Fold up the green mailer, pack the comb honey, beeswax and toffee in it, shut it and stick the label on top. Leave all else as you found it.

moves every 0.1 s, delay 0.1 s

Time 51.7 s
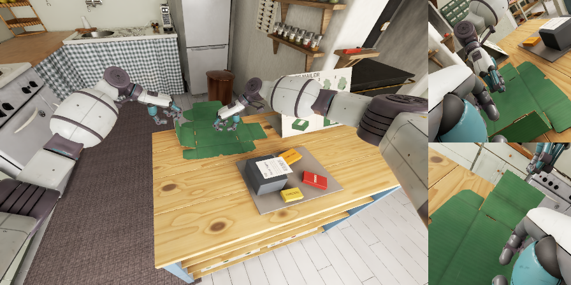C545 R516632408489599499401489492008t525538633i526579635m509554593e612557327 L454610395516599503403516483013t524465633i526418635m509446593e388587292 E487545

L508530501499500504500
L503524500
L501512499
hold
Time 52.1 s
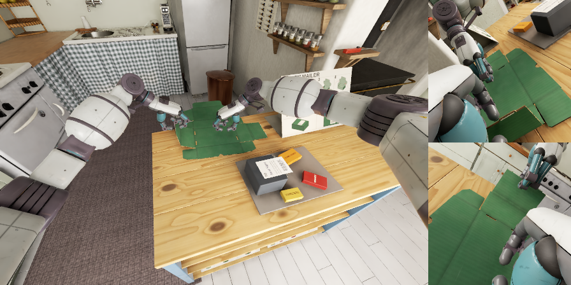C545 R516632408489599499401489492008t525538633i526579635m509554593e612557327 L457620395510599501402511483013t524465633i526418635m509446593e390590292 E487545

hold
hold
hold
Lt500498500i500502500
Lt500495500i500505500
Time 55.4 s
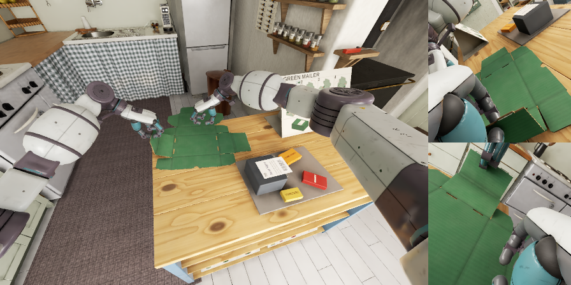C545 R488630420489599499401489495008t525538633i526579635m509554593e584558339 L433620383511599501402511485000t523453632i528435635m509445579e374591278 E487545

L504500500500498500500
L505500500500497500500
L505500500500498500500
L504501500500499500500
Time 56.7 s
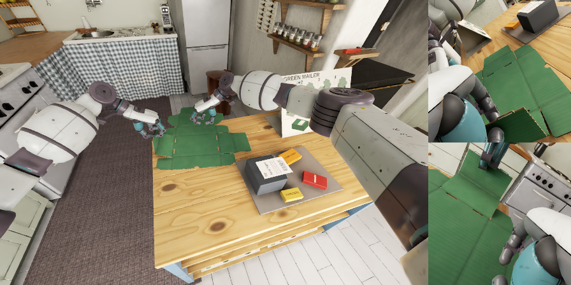C545 R488630420489599499401489495008t525538633i526579635m509554593e584558339 L435620383510599502402510481000t523453632i528435635m509445579e368583277 E487545

hold
hold
Lt505483491m500499500
hold
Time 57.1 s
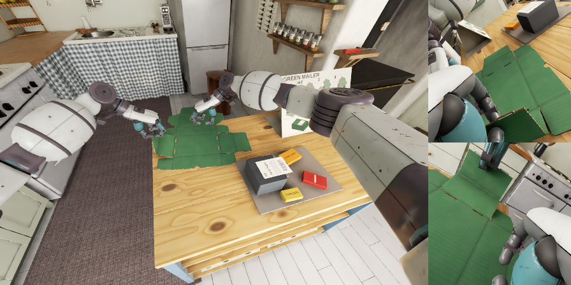C545 R488631420489599499401489495008t525538633i526579635m509554593e584558338 L435621383511599502402511481000t523453632i528435635m509444579e367580277 E487545

hold
R500501499500501500500 Lt504487494i503513492
R500503497 Lt501495498i501505497
R500504496500502500500 Lt500501500i500499500
R500504496500502500500
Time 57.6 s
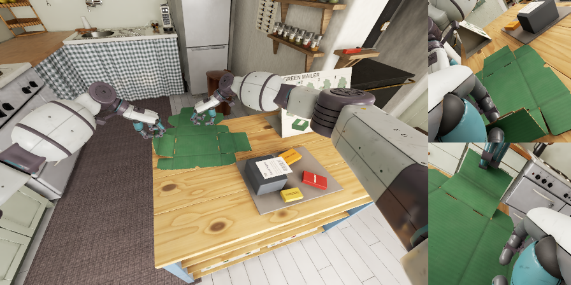C545 R487632419489599499401489496008t525538633i526579635m509554593e585558338 L435621383511599502402511481000t523454632i528435635m509444579e367580277 E487545

R500504496500502500500 Lt500501500i500499500
R500504495500502500500 L499496501t500501500i500499500
R501504496500502500500 L493479505501504497500t500503500i499497500e499490506
R500503496500502500500 L488463512501506495500t501508501i499491500m500501504e503483514
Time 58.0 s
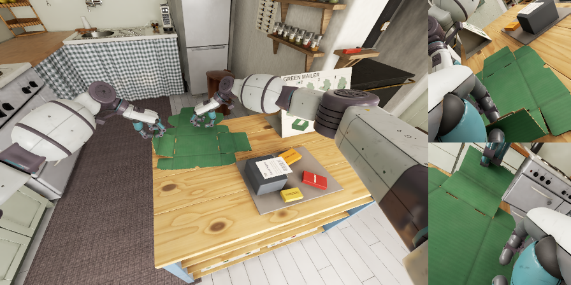C545 R487633418489599499401489499008t525538633i526579635m509554593e587559337 L435619383512599502402512482000t523455633i528433635m509444579e367580277 E487545

L489465527501504494500t501510501i498487500m500500507e514484524
L496480541501500494500t501510501i498488500m500500507e525488532
R500502500 L502497549500497496500t501505500m500500508e533491536
L505508551500495497500i500497500m500501506e536492536
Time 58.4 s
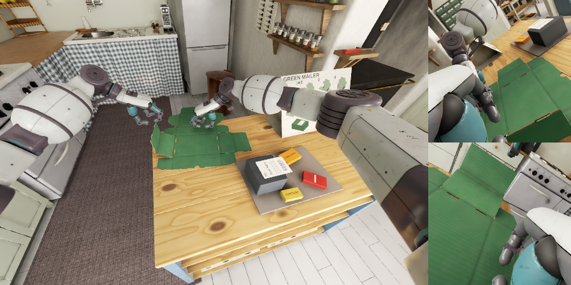C545 R487634417489599500401489500008t525538633i526579635m509554593e589559337 L432608398521598502403521485015t524467633i526419635m509445587e376573290 E487545

L507523543501495499500t500499500m500501505
R500499500 L507536533501496500500m500500503
L502545518501497501500t500499500
L497547507
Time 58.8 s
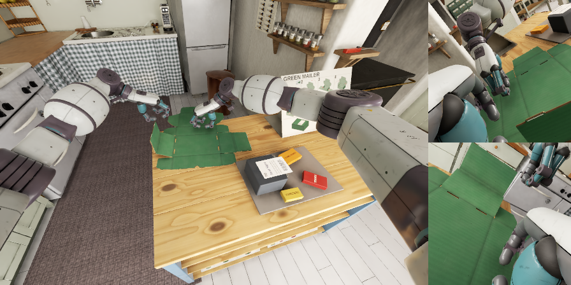C545 R487633417489599500401489500008t525538633i526579635m509554593e588559337 L435620412523597503405523480014t524466633i526418635m509445592e390574300 E487545

L495533501
hold
hold
L501500500
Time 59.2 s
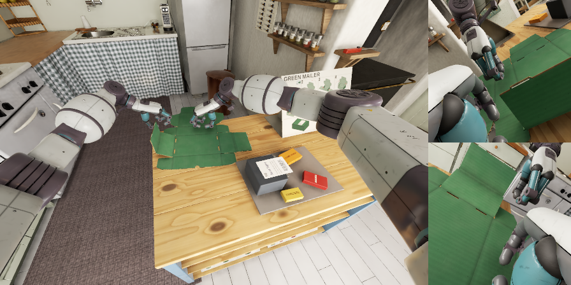C545 R487633417489599500401489500008t525538633i526579635m509554593e589559337 L434628413522597504405523480014t524466633i526418635m509445593e392577300 E487545

hold
R500503500t500498500i500502500 L500503501
R501516501 L501515501
R502527502 L503527501e508506502
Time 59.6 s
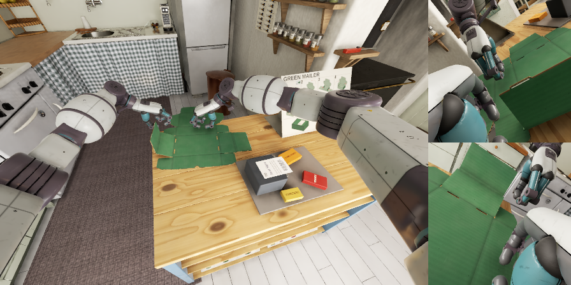C545 R488636417489599500401489500010t524537633i526580635m509554593e588560337 L434631413522597504405523480014t524466633i526418635m509445593e393578300 E487545

R502523501 L503529501
R501512501 L502521502
R500512500t499497503 L505513502
R500512500500500500500t499496504 L509506503
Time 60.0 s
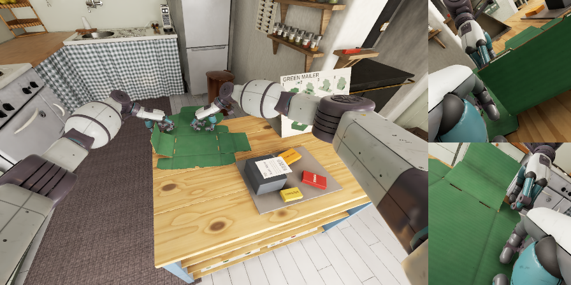C545 R488639418489599500401489500008t525538630i526581635m509554593e587562338 L435639414522597504405523480014t524466633i526418635m509445593e396581302 E487545

L512504503
Rt499496505 L512502503
Rt499495505 L509497503t501498500
Rt498495505 L509490503
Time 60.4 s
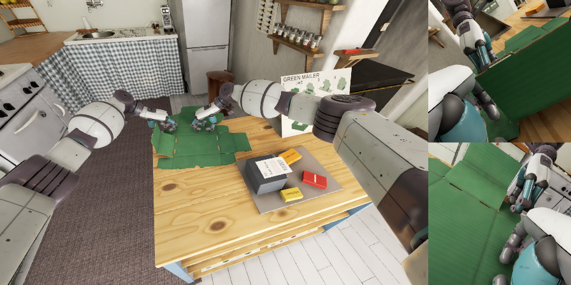C545 R488639418490599500401490501009t525538631i526580635m509554593e587562338 L438639414521598504404522480016t523468634i526418635m509445593e397581302 E487545

Rt498495505 L510483503t502495498
Rt498495506 L513479503
L517479503t501493496
L521483504500500499500t501492496
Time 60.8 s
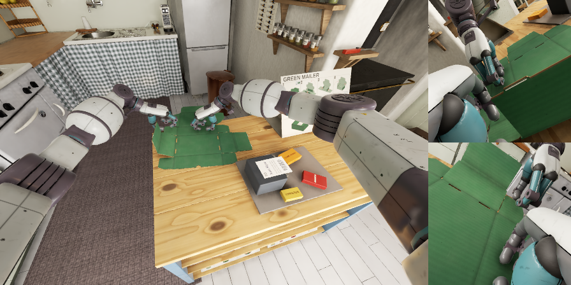C545 R488638418490600500400490501010t523536633i526580635m509554593e587562338 L441630414522598504405522480017t524469634i526418635m509445593e395579302 E487545

L529493504500500498500e504500502
Rt500496505 L534502505501500495500t501493498e508506502
R500514501 L534507505502500491500t502496502
Rt501495505 L530508504502500487500t501501504
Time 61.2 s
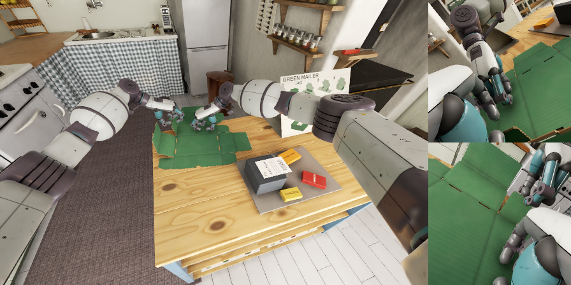C545 R488639419490600500400490500010t523537633i526580635m509554593e587562338 L453626415528596506406528481006t525458628i526418635m509445593e397580303 E487545

L525508504503500484500t501504505
L522504504504500483500t500503503
L519509503504500483500t500503502
Rt500494505 L515511503504500485500t499503501
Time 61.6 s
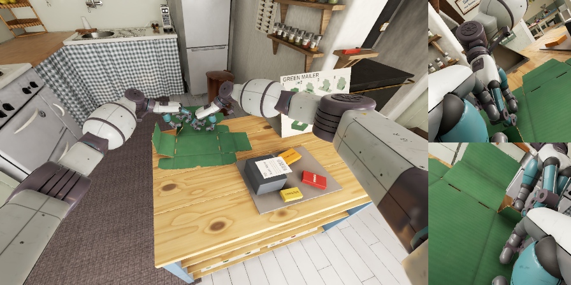C545 R488638418490600500400490501010t524537633i526580635m509554593e587562338 L463627415546588509413547482011t525463633i526418635m509445593e401587301 E487545

Rt500494505 L509509503502500490500
Rt500493505 L504506502t499502500
Rt500492505
Li499498501
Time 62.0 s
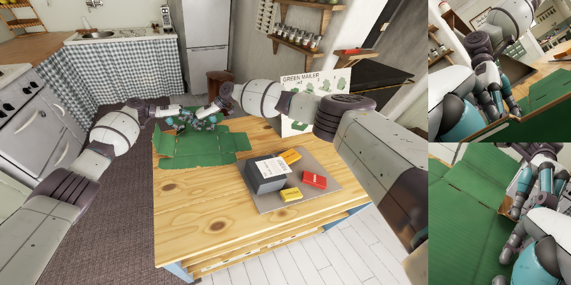C545 R488638418490599500401490500009t524538633i526579635m509554593e587562338 L466629416557582512420558483013t524465633i526420635m509445593e406592300 E487545

Rt500490505i499503500 L499503502499500502500
Rt500489505 L484495501498500509500i499497501
Ri499504500 L468485499496500516500e472475500
Rt500490506i500501500 L462471496496500519500i500499500e464466499
R501511499 L466465489496500518500i500501500
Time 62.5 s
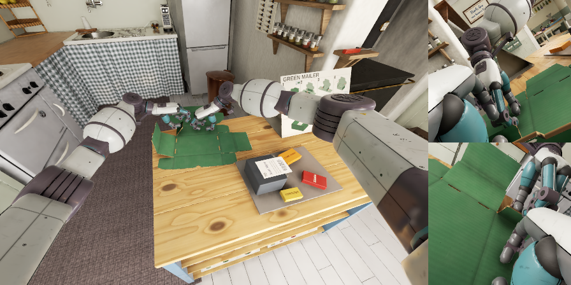C545 R488638418490599500401490500013t524535633i526583635m509554593e587561338 L457624415544589509413545482014t524466634i525417636m509445593e396584300 E487545

R501493499t500491505i500499500e506494499 L479465476496500515500
R502475496e512485500 L490471462496499512500t500499500
R504469482t500496501e526481496 L496479451498499507500
R505476464t500506497e536484491 L497484444499500504500
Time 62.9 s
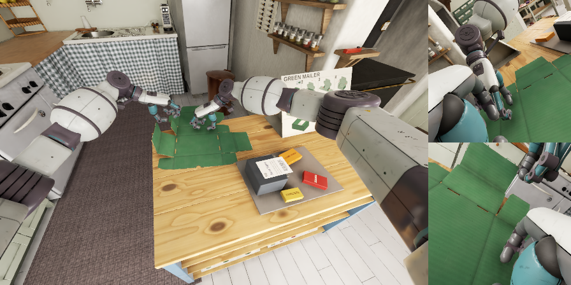C545 R488632416490599500401490500021t524527638i526582635m509554593e592556336 L448611402524597506405525479014t524466634i526418636m509445593e378578289 E487545

R506492452t500508496e539491487 L496493442
R506502449e537494486 L496499444
R507508449t500503498e535495485 L495504445
R507509448e532496485 L494507446
